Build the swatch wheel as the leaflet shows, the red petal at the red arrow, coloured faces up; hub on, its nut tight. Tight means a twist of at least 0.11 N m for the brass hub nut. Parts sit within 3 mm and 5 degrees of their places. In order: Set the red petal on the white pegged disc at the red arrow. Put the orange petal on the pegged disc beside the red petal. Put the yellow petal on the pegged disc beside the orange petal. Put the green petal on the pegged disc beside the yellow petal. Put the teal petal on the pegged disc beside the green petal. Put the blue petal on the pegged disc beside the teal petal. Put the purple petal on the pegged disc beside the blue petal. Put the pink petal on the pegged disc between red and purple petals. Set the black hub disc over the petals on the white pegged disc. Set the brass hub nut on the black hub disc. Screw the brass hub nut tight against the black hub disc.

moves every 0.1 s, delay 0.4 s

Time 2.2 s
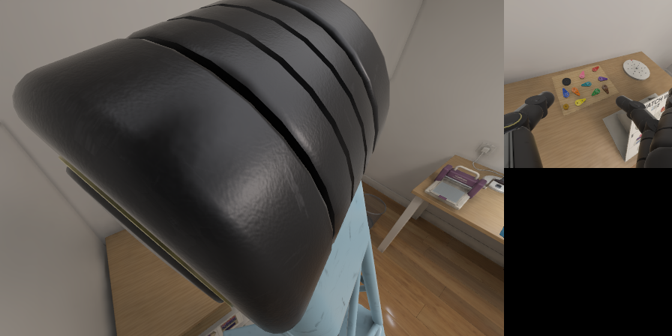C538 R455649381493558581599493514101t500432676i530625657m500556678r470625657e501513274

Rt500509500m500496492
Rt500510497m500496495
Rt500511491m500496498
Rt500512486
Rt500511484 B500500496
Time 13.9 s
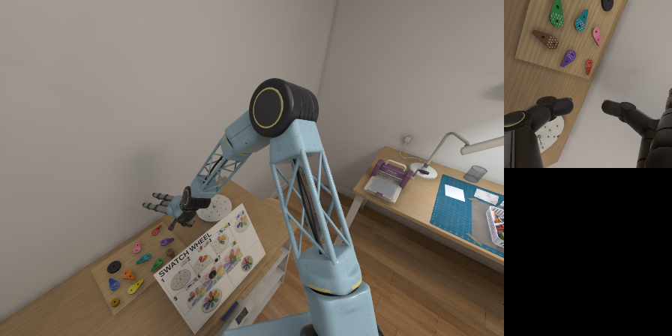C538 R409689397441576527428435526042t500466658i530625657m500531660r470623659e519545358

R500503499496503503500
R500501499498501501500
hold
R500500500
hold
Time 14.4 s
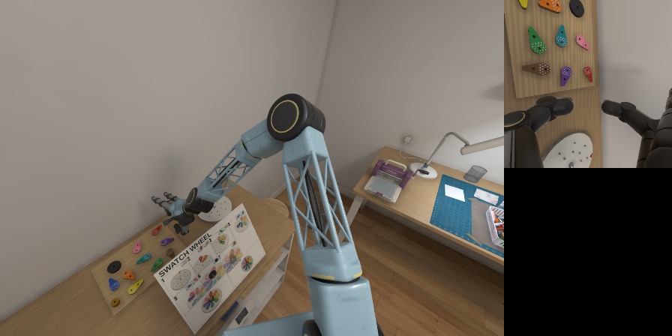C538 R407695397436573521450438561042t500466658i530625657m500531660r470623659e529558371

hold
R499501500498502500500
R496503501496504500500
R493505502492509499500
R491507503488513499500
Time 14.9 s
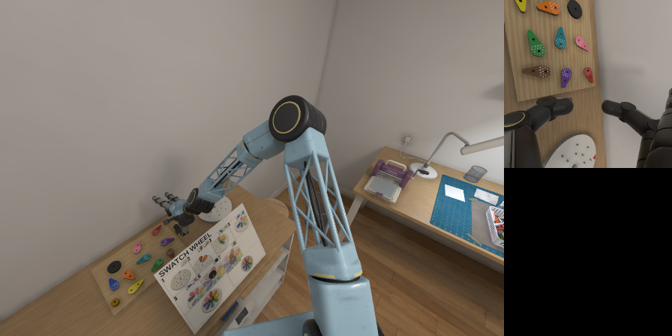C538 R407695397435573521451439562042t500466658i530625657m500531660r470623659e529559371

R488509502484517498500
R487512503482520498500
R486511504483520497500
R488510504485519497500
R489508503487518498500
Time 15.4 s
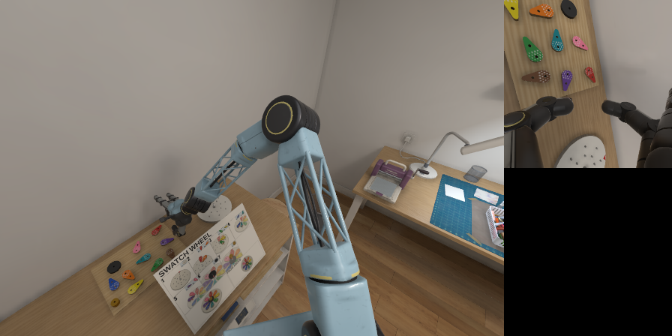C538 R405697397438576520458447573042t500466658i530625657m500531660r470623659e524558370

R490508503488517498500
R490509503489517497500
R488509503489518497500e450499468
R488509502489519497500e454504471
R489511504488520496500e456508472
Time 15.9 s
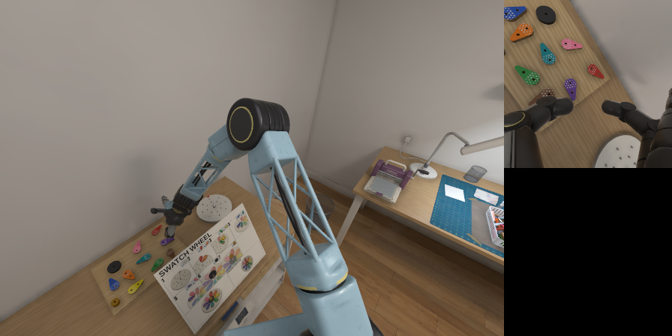C538 R399703399447583516486473595042t500466658i530625657m500531660r470623659e502554360

R488511504487522496500e455512472
R486512504487524496500e453515470
R486512504488524495500e453519468
R486512504489525495500e454523468
R485513504489527495500
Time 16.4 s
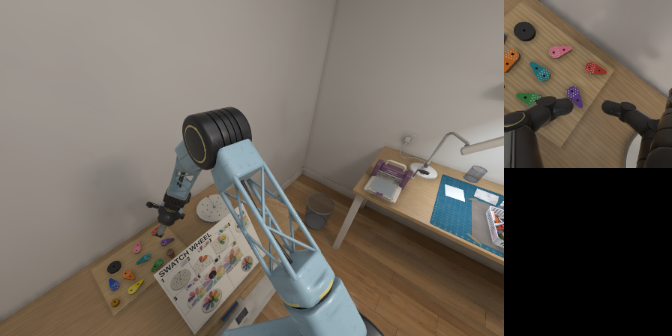C538 R393708401455588513517494598042t500466658i530625657m500531660r470623659e479555346

R484514505488529494500
R483515505489531494500
R483515505490531493500
R483515505491531493500
R484515506491531493500
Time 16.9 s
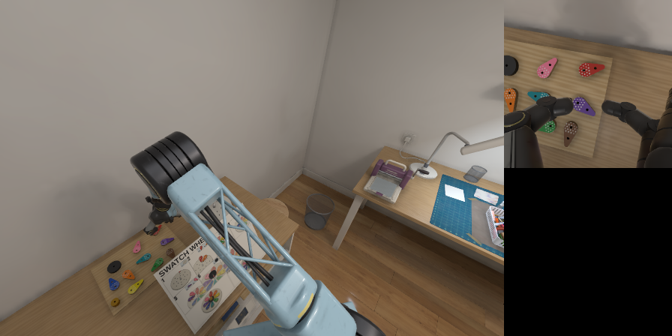C538 R385714403468594509562513578042t500466658i530625657m500531660r470623659e453569329

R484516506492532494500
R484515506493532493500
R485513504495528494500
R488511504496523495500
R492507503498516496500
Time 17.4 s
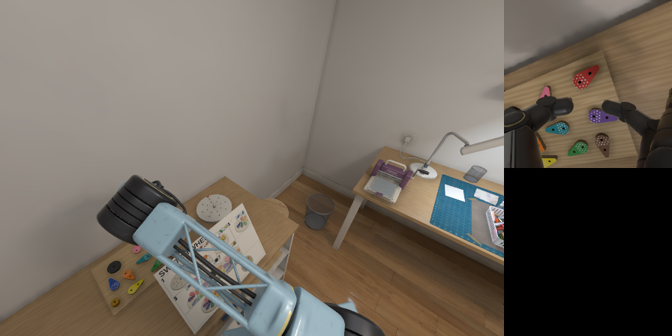C538 R378721405483598505592514536042t500466658i530625657m500531660r470623659e440586321

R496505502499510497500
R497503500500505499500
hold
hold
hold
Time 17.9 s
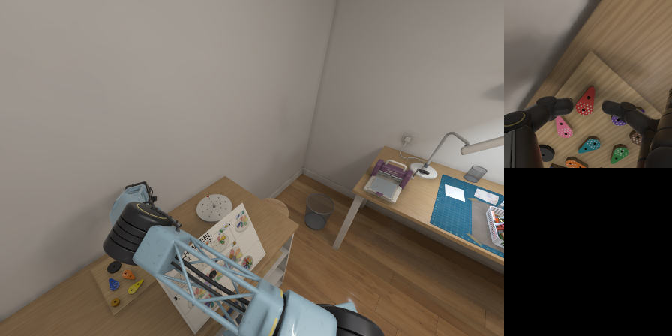C538 R371727407495600501599505491042t500466658i530625657m500531660r470623659e434605321

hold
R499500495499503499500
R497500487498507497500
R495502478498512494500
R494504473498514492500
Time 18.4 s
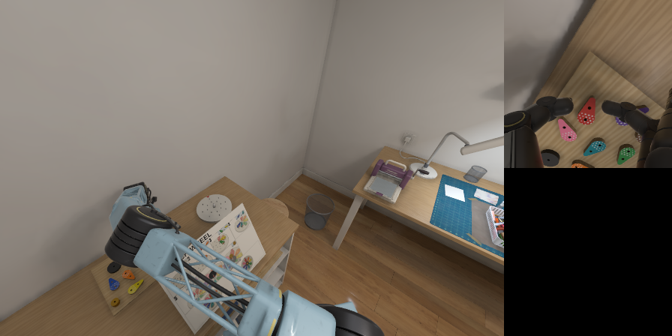C538 R371728407496600501599504487042t500466658i530625657m500531660r470623659e434607321

R495506476498513493500
R496507482498510495500
R499510490498505497500
R500513496
R500511500
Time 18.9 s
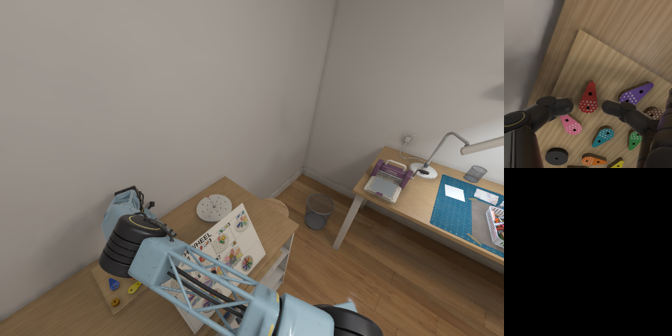C538 R369729397505600498595495468042t500466658i530625657m500531660r470623659e431612316

R500507501500500500500
R501503500
hold
hold
R500500500t500503500m500498500r500502498
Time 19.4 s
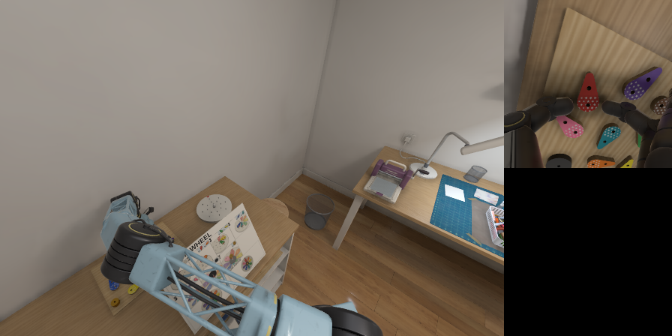C538 R368734394508600496593491464042t500466658i530625657m500531660r470623659e430616316

Rt500506500m500495500
Rt500510500m500491500
Rt500505500m500495500
Rt500503500m500495500
Rt500498500i500499501m500498499
Rt500499499i500496503m500495498r500501499
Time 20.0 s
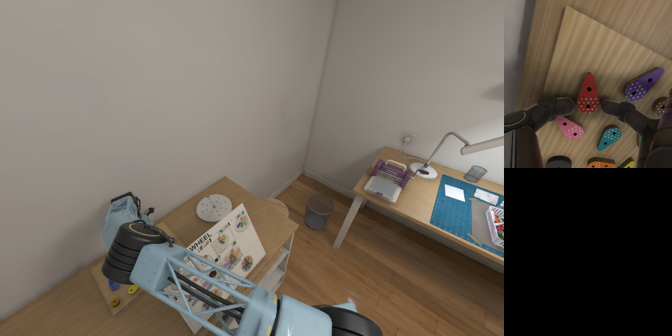C538 R368735394508600496593491464038t500468658i530625657m500530660r470622659e430617316

Rt500500499i500494505r500498502
Rt500503498i500493506m500495498r500496503
R501497499t500503499i500492506m500496499r500496503
R502493499t500503499i500492506e499495494
R504485498500499500500t500504499i500493505m500495499r500494504
R506479499500496500500t500505499i500492505m500494498r500492505
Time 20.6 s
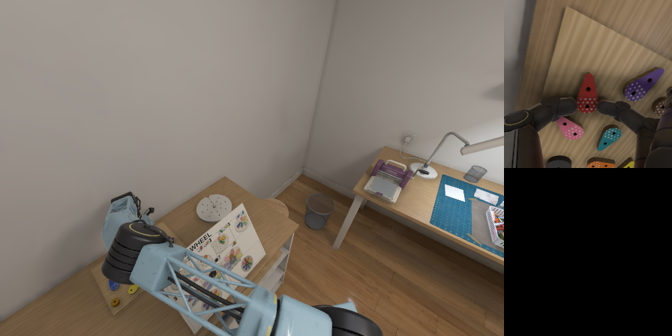C538 R368735394508600496593491464028t500471658i530621660m500523659r470621661e430617316

R511475503500487500500t500505498i500492505m500492497r500492505
R519476508500477500500t500505498i500492505r500492505
R526482514500468500500i500492505r500492505e512464512
R529489518500461499500i500492504r500492505e522459524
R530494520500458499500i500494503r500492505e523464526
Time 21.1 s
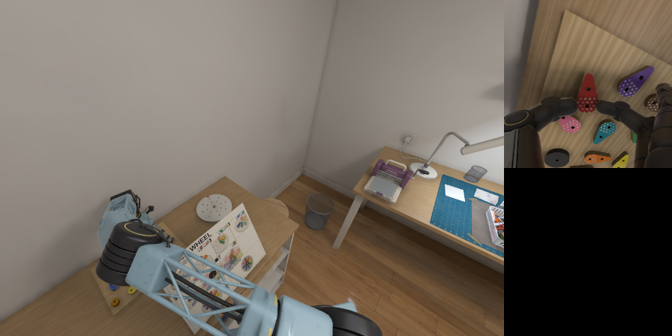C538 R370728394508600497594492468027t500472658i530609669m500523660r470611667e430609313

R529497519500458500500i500496502r500493503
R530499518500458500500i500496502
R530499519500458500500
R531499520501458500500r500498501
R531499520501458500500
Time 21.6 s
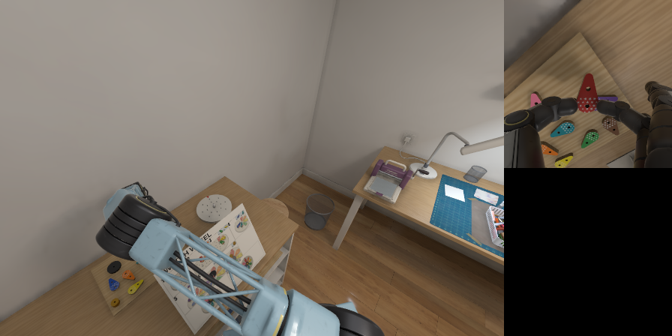C538 R382722401508600501597492522027t500472658i530599674m500523660r470601673e436595321

R531499520500457500500
R531499521500457500500
R530499522500457500500
R529500522500457500500
R528499524500456500500
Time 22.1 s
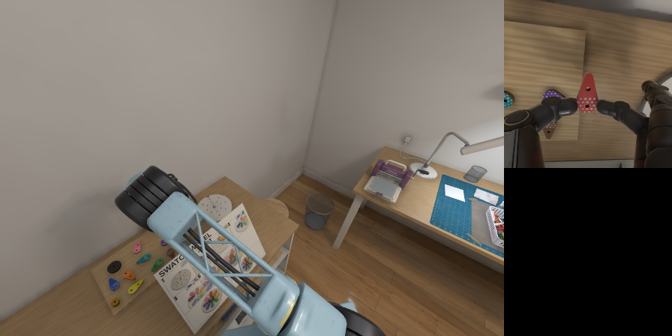C538 R398722412505600508549491586027t500472658i530595676m500523660r470595676e449581334

R529500524500456500500
R527499525500457501500
R526499526499457500500
R524500528500457500500
R522500530500456500500
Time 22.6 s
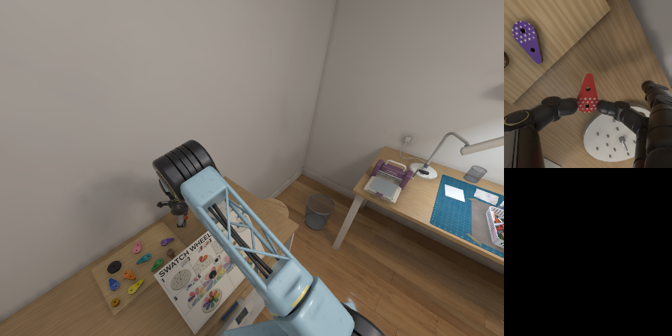C538 R412722423499600509482491598027t500472658i530595676m500523660r470595676e463576347

R520499531500457501500
R519499534499457501500
R516501535499457500500
R514501536500458500500
R511501536501458501500
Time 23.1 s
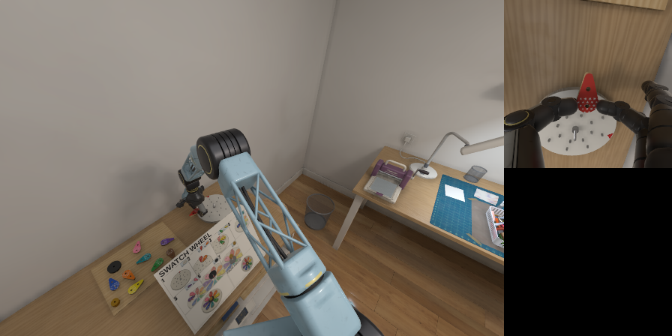C538 R424722436494600506419491557027t500472658i530595676m500523660r470595676e483577364

R510502538500459501500
R507504536500463500500
R504506527500473500500
R501504516501484500500
R501501507
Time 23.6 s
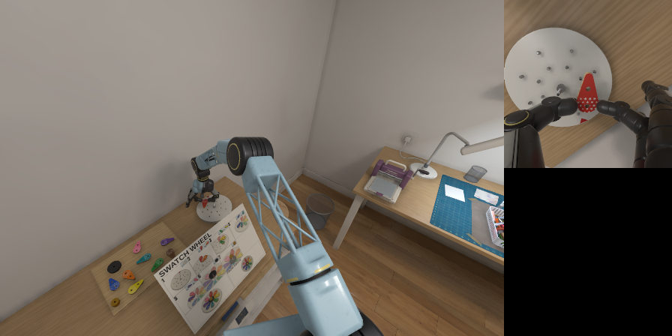C538 R432722456491600498403491478027t500472658i530595676m500523660r470595676e501595381

hold
hold
hold
hold
R501504499
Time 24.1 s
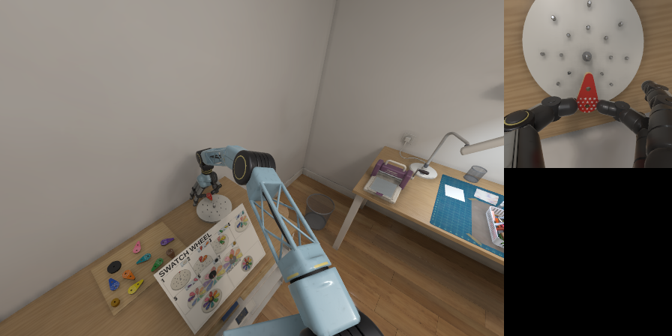C538 R434724466493600495416491447027t500472658i530595676m500523660r470595676e501606384

R502508499500499500500
R502512499
R501511500
R500510500
R500508500
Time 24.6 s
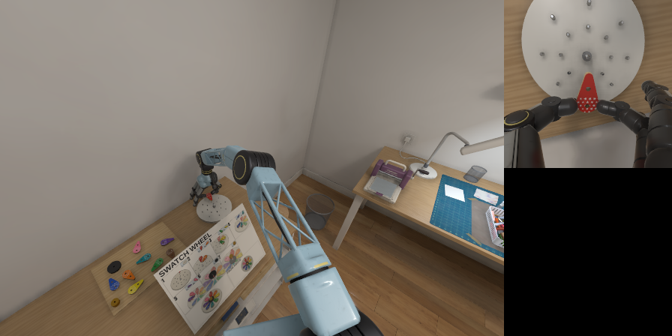C538 R434725465493600495416492447027t500472658i530595676m500523660r470595676e501607385

R500507500
R500507500
R500506500
R500506500
hold
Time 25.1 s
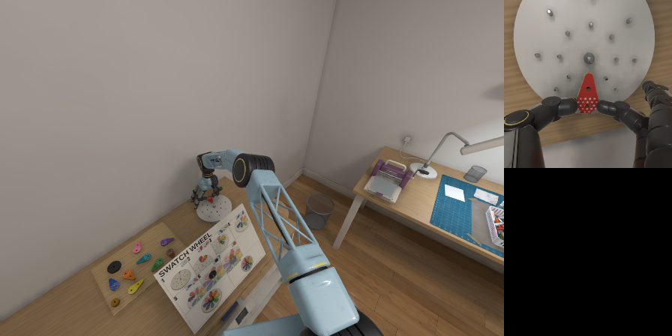C538 R434730465493600495416491446027t500472658i530595676m500523660r470595676e501610385

hold
hold
R500500500t500503499m500495498
R500499500t500500501i500499500m500499500
Rt500499500i500499500m500501500
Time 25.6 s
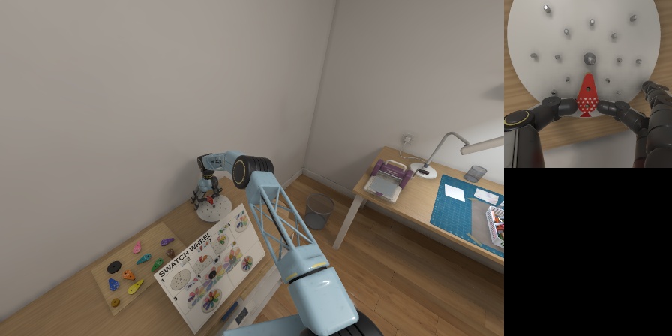C538 R434732465493600495416491446027t500472658i530596676m500523660r470595676e501612385

R500498500i500501500
R500496500t500498500i500501500m500502500
R500492500t500498500m500502500
R500486498t500495500i500513493m500506500r500515492
R498481495500499500500t500494500i500517490m500507500r500520489
R492479487500497500500t500496500i500516490r500520488
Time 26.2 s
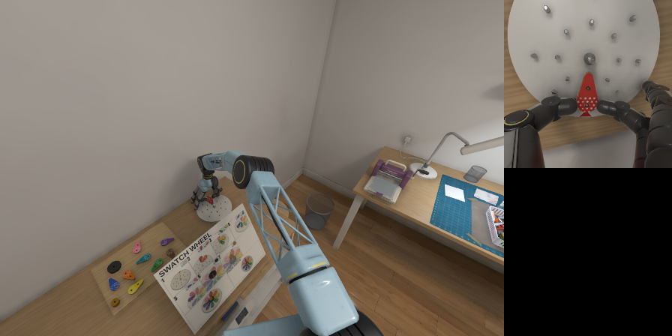C538 R434732465493600495416491446028t500472658i530596676m500523660r470595676e501611385

R484481477500495500500i500515489r500516489
R474488463500493500500i500513490r500511491
R468493453499491500500i500510492r500508493
R464497447499489500500
R463499446500489500500
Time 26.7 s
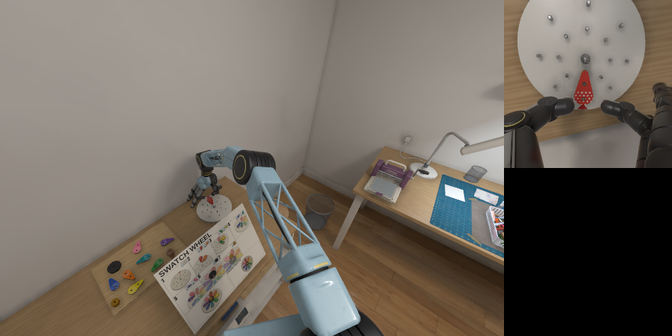C538 R433725463493600496417491445040t500467658i530611668m500530661r470612667e501604384

R463500445500489500500i500501499
R463499445500489500500
R463499445499489500500
R463499445499489500500
R463500445499489500500
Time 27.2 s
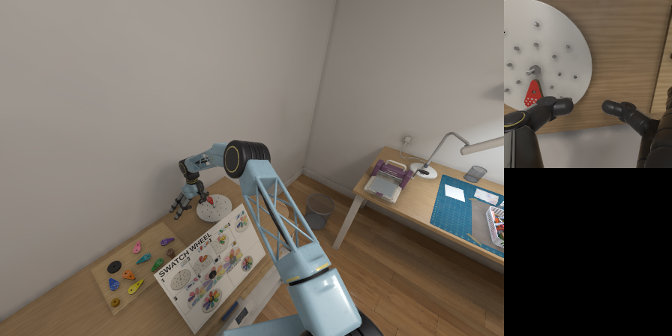C538 R415722437493600495428492431042t500466658i530624658m500531661r470624657e493590376

R462500445500489500500
R462499445500489500500
R463499445500489500500
R464500445499489500500
R463500446499489500500
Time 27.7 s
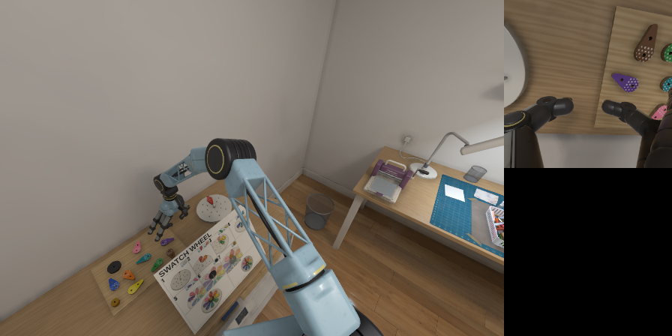C538 R399722412495600493441491419042t500466658i530624657m500531661r470624657e484585369

R463500446500489500500
R463500445500489500500
R464500446500489500500
R466500450500490500500
R471502458500492501500
